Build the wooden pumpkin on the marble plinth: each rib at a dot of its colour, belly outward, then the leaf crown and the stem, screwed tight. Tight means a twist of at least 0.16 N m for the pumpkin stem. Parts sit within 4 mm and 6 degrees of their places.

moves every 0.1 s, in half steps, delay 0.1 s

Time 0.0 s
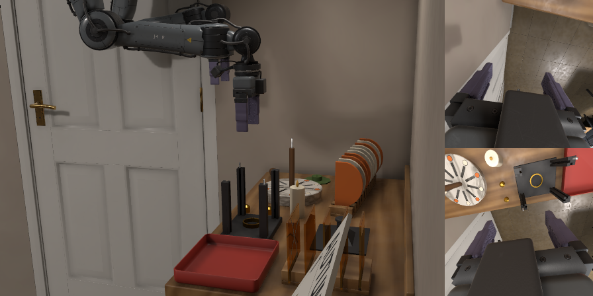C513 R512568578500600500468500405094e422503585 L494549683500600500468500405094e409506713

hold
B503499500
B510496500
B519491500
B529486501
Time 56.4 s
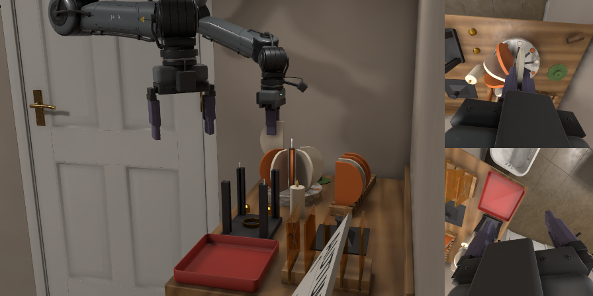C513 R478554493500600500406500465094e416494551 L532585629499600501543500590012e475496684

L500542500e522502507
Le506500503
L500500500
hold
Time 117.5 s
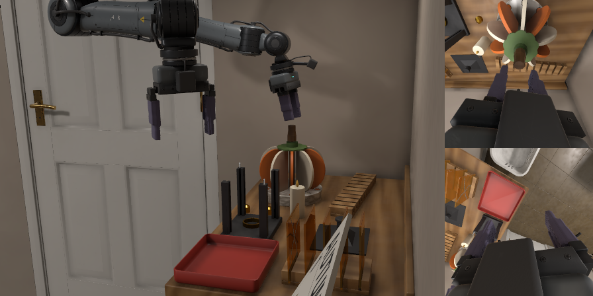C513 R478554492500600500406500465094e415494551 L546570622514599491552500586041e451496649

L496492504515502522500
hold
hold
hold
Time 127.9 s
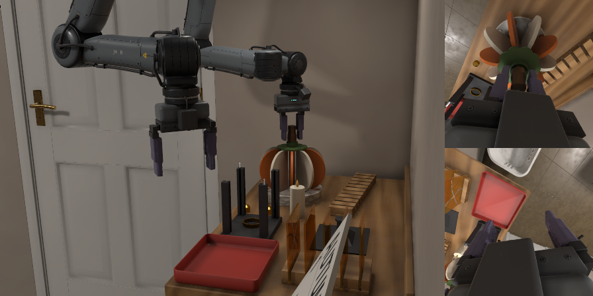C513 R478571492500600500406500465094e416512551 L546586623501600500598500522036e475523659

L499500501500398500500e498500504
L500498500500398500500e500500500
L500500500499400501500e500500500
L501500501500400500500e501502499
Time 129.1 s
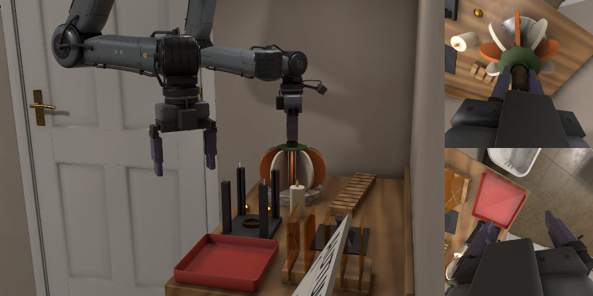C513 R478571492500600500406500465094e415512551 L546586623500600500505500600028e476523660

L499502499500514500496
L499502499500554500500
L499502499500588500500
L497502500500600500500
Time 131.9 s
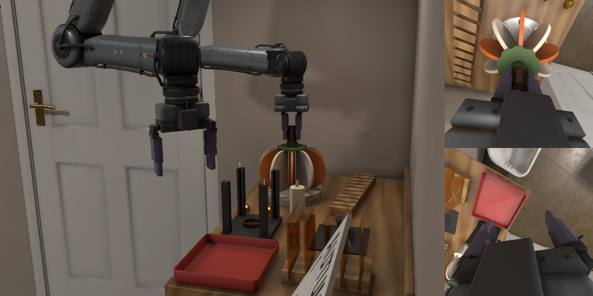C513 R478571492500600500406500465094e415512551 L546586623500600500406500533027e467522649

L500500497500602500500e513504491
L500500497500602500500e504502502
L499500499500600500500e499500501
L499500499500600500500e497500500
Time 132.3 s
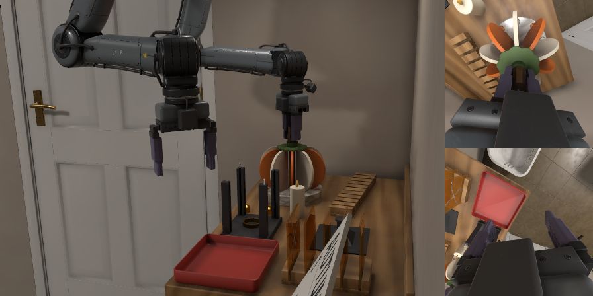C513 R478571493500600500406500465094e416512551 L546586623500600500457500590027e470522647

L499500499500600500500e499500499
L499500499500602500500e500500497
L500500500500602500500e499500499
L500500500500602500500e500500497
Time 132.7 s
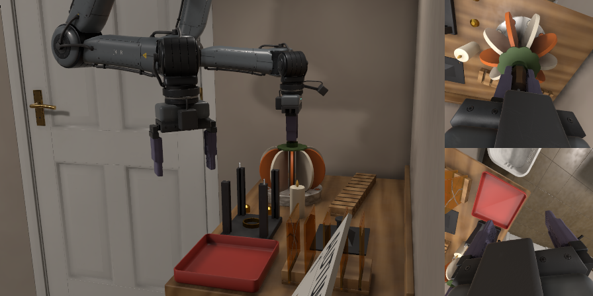C513 R478571492500600500406500465094e415512551 L546586623500600500533500594027e470523647

L500500500500588500500
L500500500500548500500
L500500500500514500500
hold
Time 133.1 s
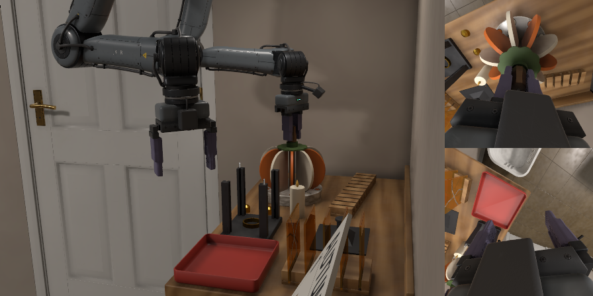C513 R478571492500600500406500465094e415512551 L546586623500600500575500566027e471523646

hold
L500500500500500500510
L500500500500500500509
hold
hold
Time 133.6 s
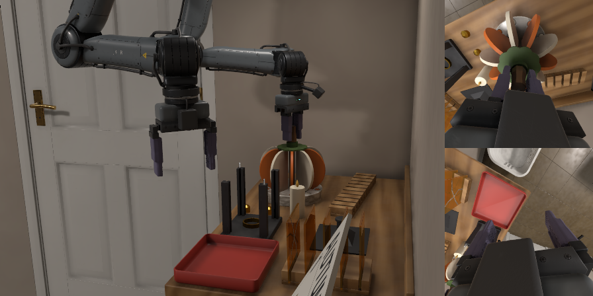C513 R478571492500600500406500465094e415512551 L546586623500600500575500566037e471523646

L500500500500486500500
L500500500500448500500
L499498501500414500500
L499498501500400500500
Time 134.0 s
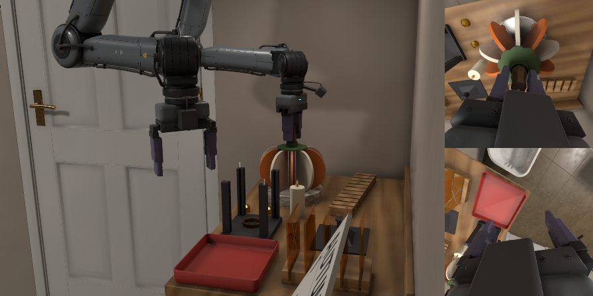C513 R478571492500600500406500465094e415512551 L546586623500600500555500584036e470523647

L500500500500398500500
L503500500500400500500
L500500500500400500500
L499500499500400500500
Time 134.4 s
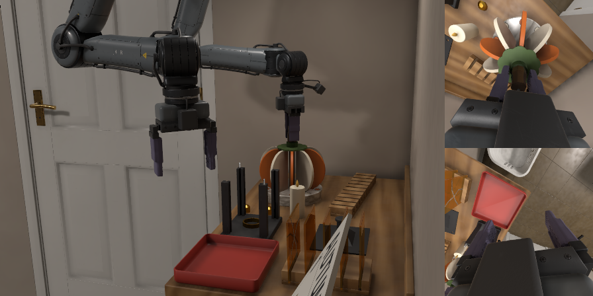C513 R478571492500600500406500465094e415512551 L546586623500600500479500598036e466521649

L500500500500400500500
L500500500501400499500
L500500500501400499500
L499500501500400500500
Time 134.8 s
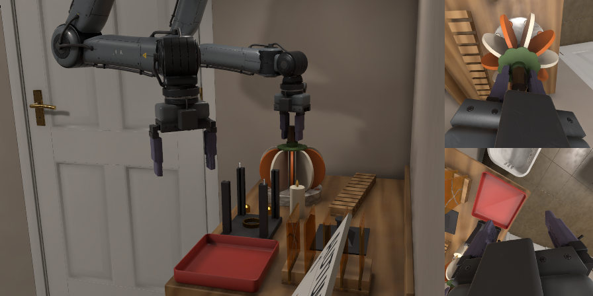C513 R478571492500600500406500465094e415512551 L546586623500600500416500554036e464520653

L500500500500400500500
L500500500500400500500
L501500501500400500500
L500500500500400500500
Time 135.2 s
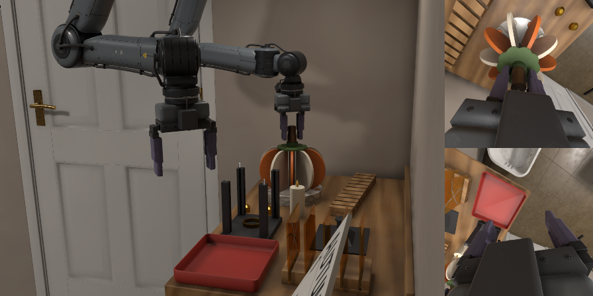C513 R478571492500600500406500465094e415512551 L546586623500600500402500479036e463519656

L500500500500400500500
L500500500500400500500
L500500500500400500500
L500500500500400500500
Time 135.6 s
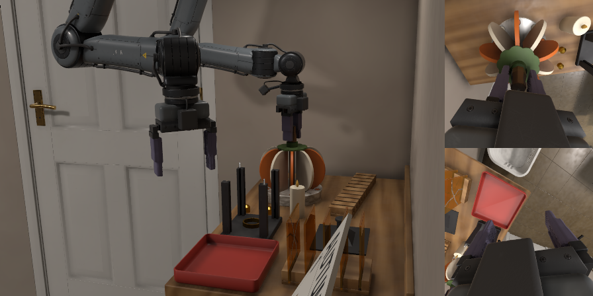C513 R478571492500600500406500465094e415512551 L546586623500600500446500416036e463519657

L500500500500400500500e521506511
L501500499500400500500
L500500500500400500500
L500500500500400500500
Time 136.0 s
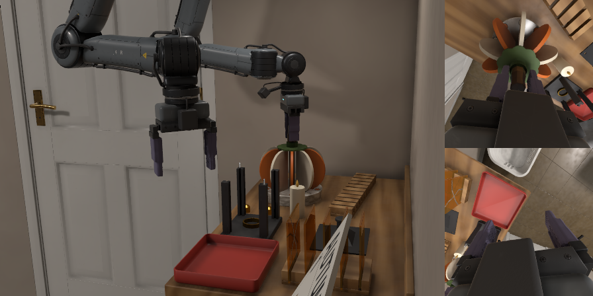C513 R478571492500600500406500465094e415512551 L546586623500600499521499402036e466520659

L500500500500400500500
L500500500500400500500
L500500500500400503500
L500500500500400503500
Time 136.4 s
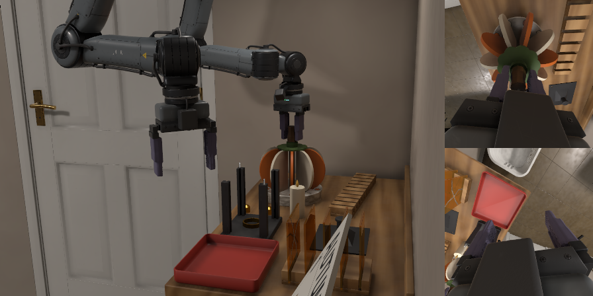C513 R478571492500600500406500465094e415512551 L546586623501600500584499445036e471522659

L503500500500400500500e517504501
L500500500500400500500e504500499
L497500500500400500500e500500500
L500500500500398500500e500500500
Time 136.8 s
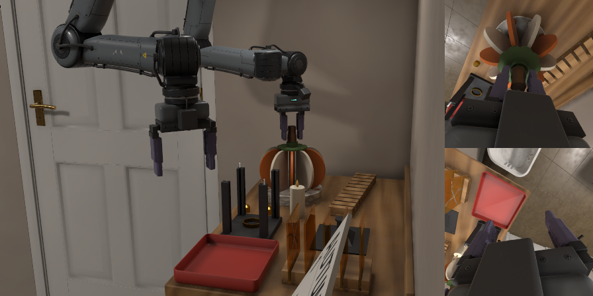C513 R478571492500600500406500465094e415512551 L546586623500600500598500521036e474523659

L500500500500398500500e501500501
L500500500500400500500e500500500
L501500501500400500500e500500500
L500500500500398500500e503502500
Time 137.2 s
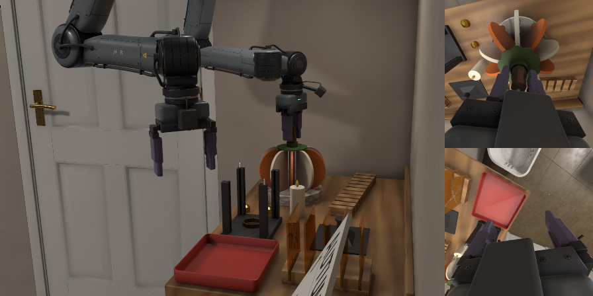C513 R478571492500600500406500465094e416512551 L546586623500600500555500584036e475522659

L500500500500412500500e503502500
L500500500500452500500
L500500500500486500500
hold
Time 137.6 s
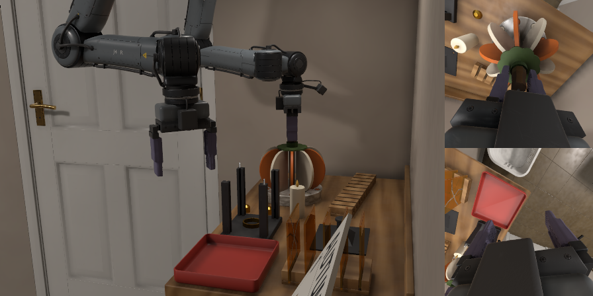C513 R478571492500600500406500465094e416512551 L546586623501600500506500600036e475523659

L500500500500500500489
hold
hold
hold
hold
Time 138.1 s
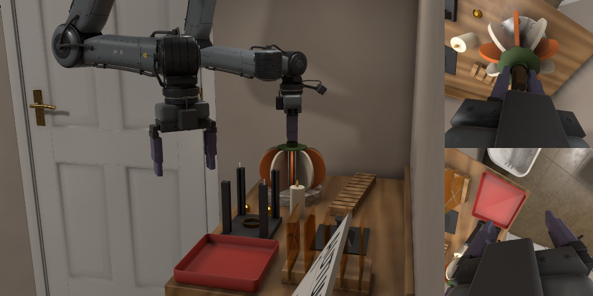C513 R478571492500600500406500465094e416512551 L546586623501600500506500600028e475523659

L500500500500500500496
L500500500500514500500
L500500500500552500500
L500500500500586500500
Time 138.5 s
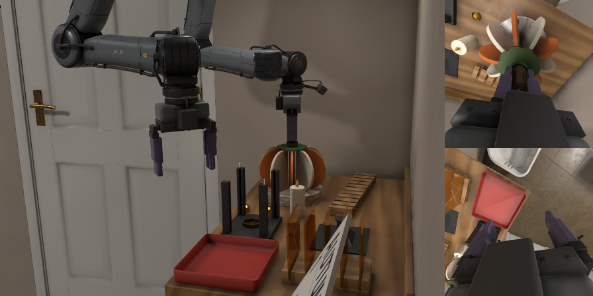C513 R478571492500600500406500465094e416512551 L546586623501600500516500599027e475523659

L500500500500600500500
L500500500500602500500
L500500500500602500500
L500500500500600500500
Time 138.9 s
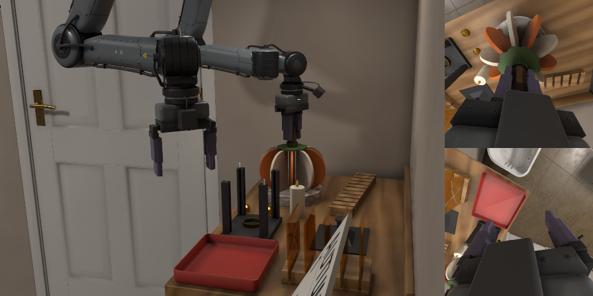C513 R478571492500600500406500465094e416512551 L546586623500600500580500560027e470521659

L500500500501600499500
L500500500501600499500
L500500500500600500500
R500500500 L500500500500602500500
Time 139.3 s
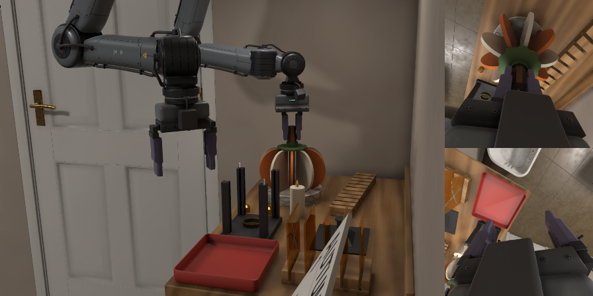C513 R478571492500600500406500465094e416512551 L546586623500600500599500486027e466520659

L501500501500602500500
L501500501500600500500
L501500501500600500500
L503500500501600499500
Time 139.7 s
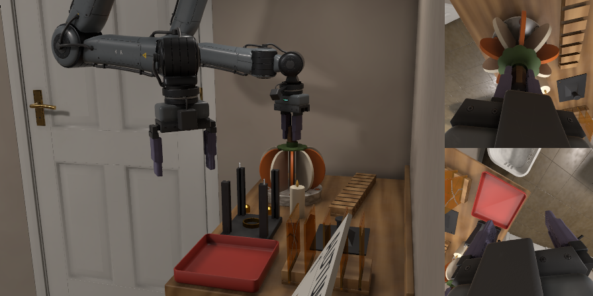C513 R478571492500600500406500465094e416512551 L546586623500600500559500419027e463519658

L503500500501600499500
L503500500500600500500
L503500500500600500500
L501500499500600500500
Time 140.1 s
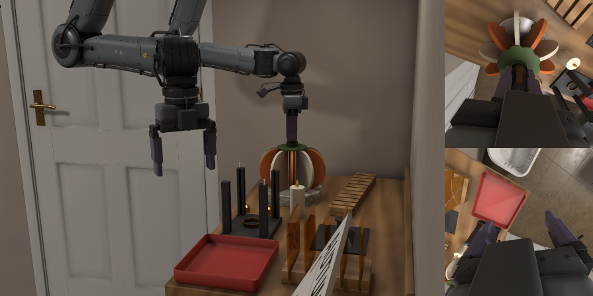C513 R478571493500600500406500465094e416512551 L546586623500600500485500401027e462519656

L501500499500600500500
L501500499500600500500
L501500499500600500500
L501500499500602500500e515508484
